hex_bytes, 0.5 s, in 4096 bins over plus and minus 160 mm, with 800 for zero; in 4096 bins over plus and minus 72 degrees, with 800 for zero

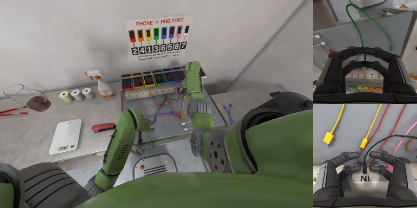R 233 700 551, 0 100 0, -98 0 -20, 18, tips 18 -17 131, 18 17 131, -18 17 131, -18 -17 131. L -62 591 206, 12 97 23, -99 12 1, 0, tips 18 4 131, 18 -5 131, -18 -6 130, -18 6 130. Base. Camera 737, 0 85 53, 100 0 0

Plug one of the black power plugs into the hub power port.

8667FA79F800800800DAB8008008008008008008008008008008008007FF7FF801800800800FFF800800800800800800800800800800800800800800800
